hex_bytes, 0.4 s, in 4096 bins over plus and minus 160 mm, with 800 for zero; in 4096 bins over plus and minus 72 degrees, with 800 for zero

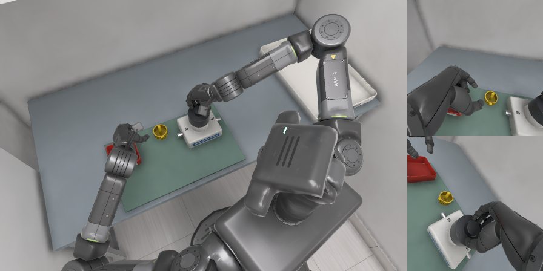R -19 809 557, 0 100 0, -79 0 62, 45, tips 16 17 124, 22 78 126, 4 76 126, -12 71 122, -27 74 110. L -218 785 446, 40 77 50, 78 0 -62, 19, tips 15 -23 124, 16 -70 125, 6 -43 75, -10 -40 66, -22 -39 60. Base. Camera 1825, 0 88 48, 100 0 0

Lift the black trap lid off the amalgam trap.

80080E7F57FD803D848767F481D8008017BE8038007F180A8008008008008008007FB7FD7FE800800800CD8800800800800800800800800800800800800800800800800800800
